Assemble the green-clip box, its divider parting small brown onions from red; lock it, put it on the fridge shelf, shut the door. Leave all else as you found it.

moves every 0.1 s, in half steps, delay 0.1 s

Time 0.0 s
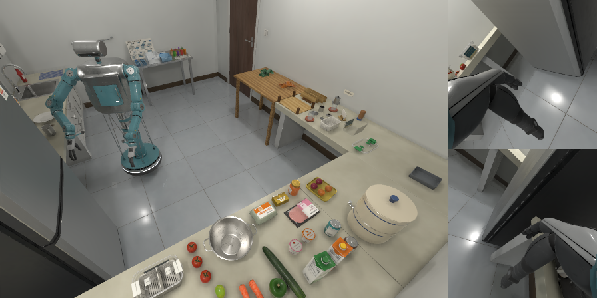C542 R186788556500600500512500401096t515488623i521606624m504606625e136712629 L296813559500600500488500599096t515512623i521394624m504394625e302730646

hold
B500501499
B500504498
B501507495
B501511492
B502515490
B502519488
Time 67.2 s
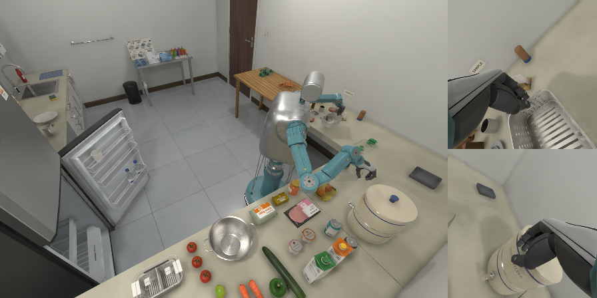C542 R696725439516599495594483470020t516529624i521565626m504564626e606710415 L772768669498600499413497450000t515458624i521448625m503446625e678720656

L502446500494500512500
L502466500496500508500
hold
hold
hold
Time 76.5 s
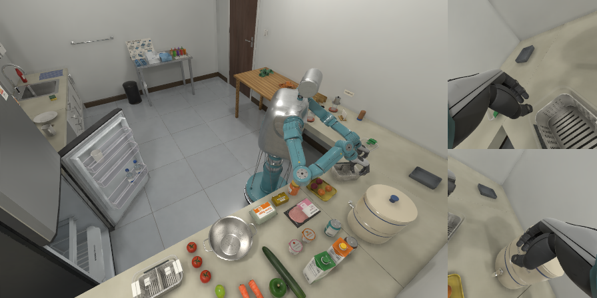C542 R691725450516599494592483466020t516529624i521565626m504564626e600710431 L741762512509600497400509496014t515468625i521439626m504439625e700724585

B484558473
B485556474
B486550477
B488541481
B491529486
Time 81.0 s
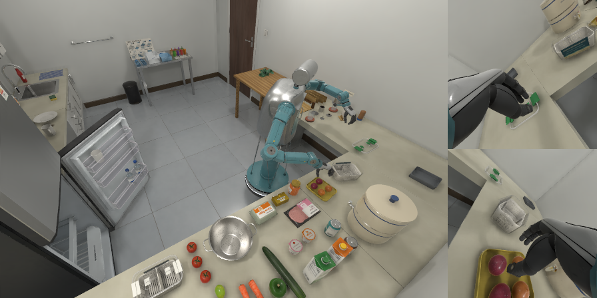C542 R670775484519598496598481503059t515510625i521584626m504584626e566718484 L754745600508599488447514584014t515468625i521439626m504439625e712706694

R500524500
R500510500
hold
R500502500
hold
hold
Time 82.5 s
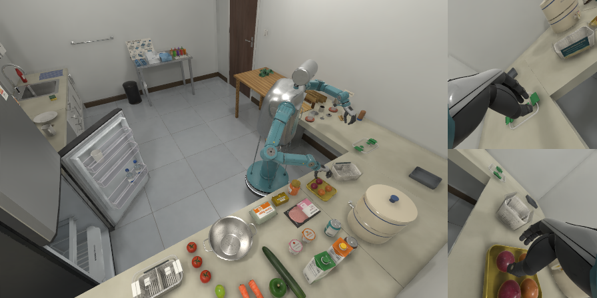C542 R669780484519598496598481504059t515510625i521584626m504584626e567721485 L754745600508599488447514584014t515468625i521439626m504439625e712706694

R490538498502500488500
R492546498500500492500
R496542498 L500500498
R500532500500500498500
R502518500
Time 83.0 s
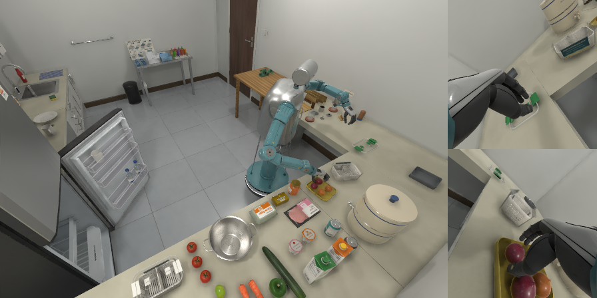C542 R668789483526596496597474504059t515510625i521584626m504584626e565724488 L754745600508599488447514584014t515468625i521439626m504439625e712706694

R500506500
hold
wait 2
Rt500507500i500495500m500494500
Rt500512500i500490500m500488500
Rt500513500i500489500m500488500
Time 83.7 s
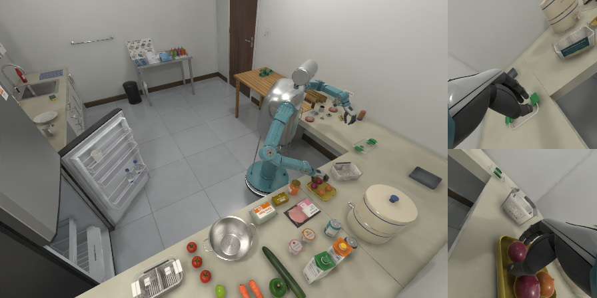C542 R668791483526596496596474504054t515512625i521582626m504581626e565725488 L754745600508599488447514584014t515468625i521439626m504439625e712706694

Rt500511500i500488500m500488500
Rt500500499i500498499m500499499
Rt501505499i500496499m500498499
Rt501512497i500494498m500498498
Rt501515498i499492499m500496499
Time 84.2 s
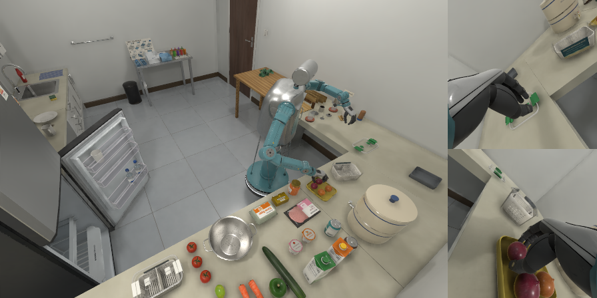C542 R668791483526596496596474504042t515517625i521575625m504574626e565725488 L754745600508599488447514584014t515468625i521439626m504439625e712706694

R500492500
R500478500t501514498i499491499m501494499
R502456500i500490498
R504436500e488478494
R514422502e496482492
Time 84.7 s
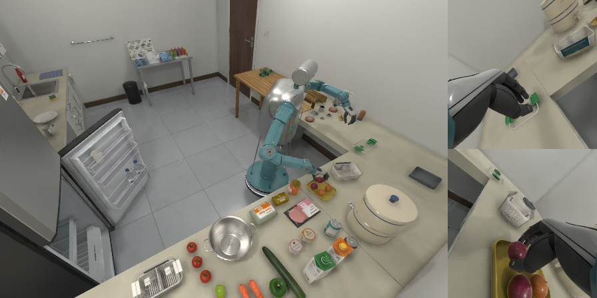C542 R668784483526596496596474504041t515519624i521575626m504574626e564723487 L754745600508599488447514584014t515468625i521439626m504439625e712706694

R530418508e512492488
R552424512500502500500e534512488
R572436514e560536494
R586446518
R592452520500502500500
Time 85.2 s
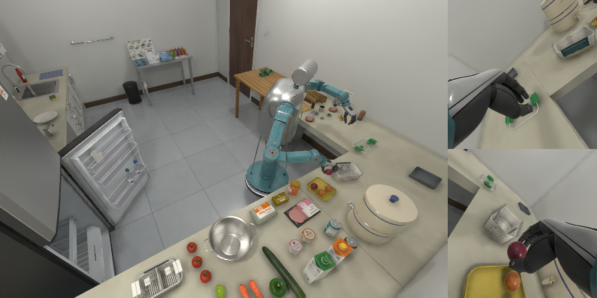C542 R680766486526596496597474503041t515518625i522574625m504574626e570724485 L754745600508599488447514584014t515468625i521439626m504439625e712706694

R594460522
R598470522500502498500
R600482522500502498500
R602494522
R602504522500502500500
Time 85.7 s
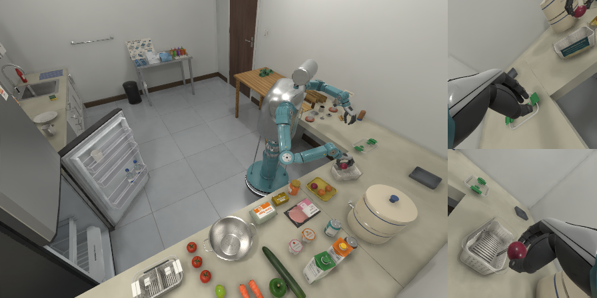C542 R706758492526596496597474501040t515518625i522574625m504573626e598735487 L754745600508599488447514584014t515468625i521439626m504439625e712706694

R600512522
R590524520498502498500
R572540516
R548548510500502498500
R522542504
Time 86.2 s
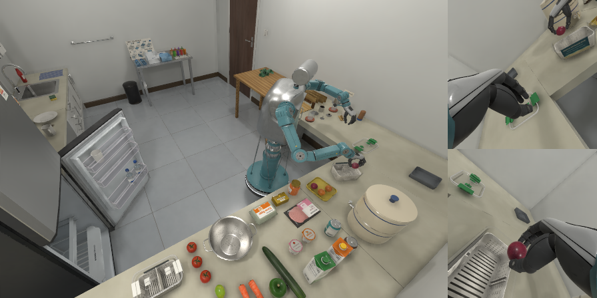C542 R729764497526597495597474500040t515518625i522574625m504573626e622738496 L754745600508599488447514584014t515468625i521439626m504439625e712706694

R504530500
R498516500
R498506500
hold
hold
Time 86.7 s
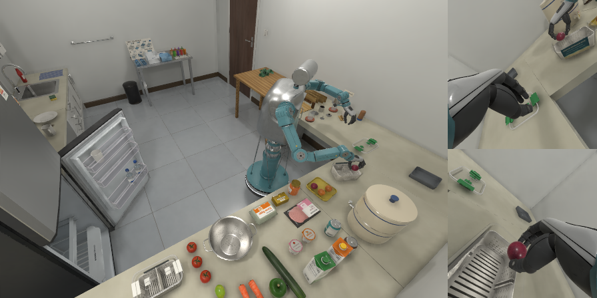C542 R731769497526596495597474500040t515518625i522574625m504573626e623739498 L754745600508599488447514584014t515468625i521439626m504439625e712706694

hold
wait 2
R498516498
R498532496500502500500
R498552496
R498560496
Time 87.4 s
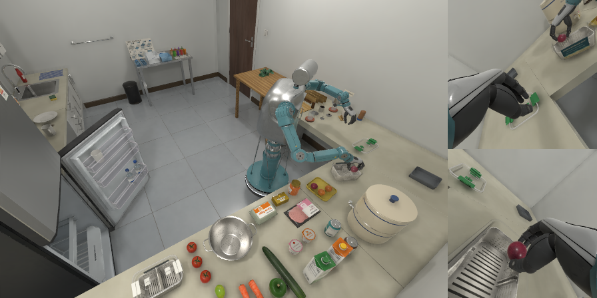C542 R730774497526596495596474499040t515518625i522574625m504573626e623740499 L754745600508599488447514584014t515468625i521439626m504439625e712706694

R498560496
R500554498
R500542500
R500530500
R500516500
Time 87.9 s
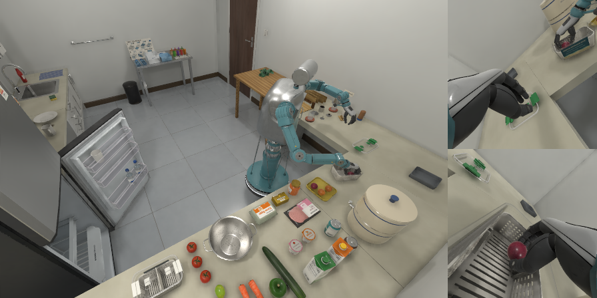C542 R730788496526596495596474499040t515518625i522574625m504573626e623743502 L754745600508599488447514584014t515468625i521439626m504439625e712706694

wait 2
Rt500510498i499494499m500496499
R500500500t500503500i500498500m500499500
Rt500499500i500501500m500501500
Rt500499500i500501500m500502500
Rt500499500i500502500m500502500
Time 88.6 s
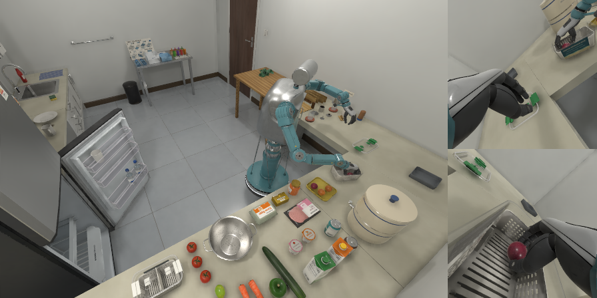C542 R730789496526596495596474499043t515517625i522575626m504574626e623743503 L754745600508599488447514584014t515468625i521439626m504439625e712706694

Rt500498500i500502500m500503500
Rt500495500i500505500m500506500
Rt500496500i500504500
Rt500498500
hold
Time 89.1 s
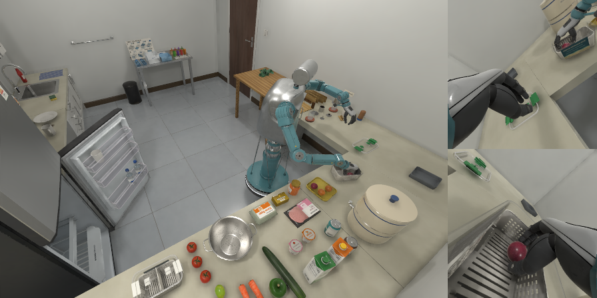C542 R730789496526596495596474499053t515512625i522580626m504581626e623743503 L754745600508599488447514584014t515468625i521439626m504439625e712706694

R500498500m500500499
R500484500
R500468500
R498446500
R496428502
R488412502
